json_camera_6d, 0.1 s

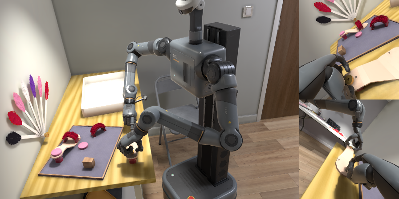R -98 160 1331, 5 98 17, -11 17 -98, 0, tips 35 77 94, 30 110 120, 6 40 65, -13 38 59. L -86 249 1109, 10 87 49, 99 -15 6, 24, tips 17 -18 108, 26 -74 109, 6 -44 74, -13 -40 67. Base. Camera 815, -8 -86 -50
{"right": {"position": [-0.098, 0.160, 1.331], "rotation": [0.993, -0.028, -0.118, -0.111, 0.172, -0.979], "gripper": 0.000, "thumb": [0.035, 0.077, 0.094], "index": [0.030, 0.110, 0.120], "middle": [0.006, 0.040, 0.065], "ring": [-0.013, 0.038, 0.059]}, "left": {"position": [-0.086, 0.249, 1.109], "rotation": [-0.125, -0.478, 0.869, 0.987, -0.148, 0.060], "gripper": 0.024, "thumb": [0.017, -0.018, 0.108], "index": [0.026, -0.074, 0.109], "middle": [0.006, -0.044, 0.074], "ring": [-0.013, -0.040, 0.067]}, "base": [0.000, 0.000, 0.000]}

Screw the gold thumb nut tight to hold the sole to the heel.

{"right": {"position": [-0.099, 0.160, 1.331], "rotation": [0.993, -0.027, -0.118, -0.112, 0.172, -0.979], "gripper": 0.000, "thumb": [0.036, 0.077, 0.094], "index": [0.030, 0.110, 0.120], "middle": [0.006, 0.040, 0.065], "ring": [-0.013, 0.037, 0.060]}, "left": {"position": [-0.086, 0.249, 1.109], "rotation": [-0.252, -0.456, 0.853, 0.963, -0.206, 0.174], "gripper": 0.024, "thumb": [0.017, -0.017, 0.108], "index": [0.027, -0.074, 0.109], "middle": [0.006, -0.044, 0.074], "ring": [-0.013, -0.040, 0.066]}, "base": [0.000, 0.000, 0.000]}
